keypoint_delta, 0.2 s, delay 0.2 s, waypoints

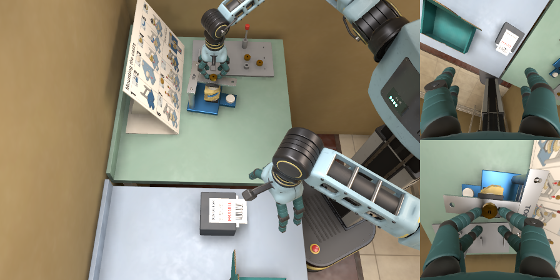R 33 993 802, 0 100 0, -100 0 4, 27, tips 18 -21 132, 19 22 131, -19 22 131, -19 -22 131. L 158 754 260, 0 100 0, -43 0 90, 112, tips 19 66 131, 19 -66 131, -19 -66 131, -19 66 131. Camera 1139, 2 88 47, 100 -2 0

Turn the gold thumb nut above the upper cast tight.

R503501500489501494509501504t500507498i500490498m500489497r500512497 L500500500
